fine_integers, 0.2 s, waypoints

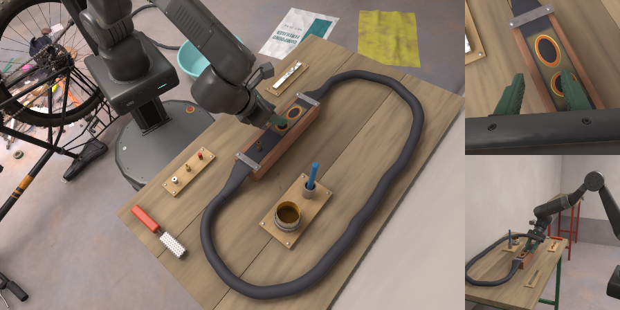R 626 207 870, 9 64 -76, 99 -12 2, 45. Camera 995 -108 1462, -48 23 -84, 57 82 -11
62633,20705,87047,-19340,-17221,-7307,4459

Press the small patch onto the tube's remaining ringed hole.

62471,20854,85563,-19398,-17168,-7062,4510
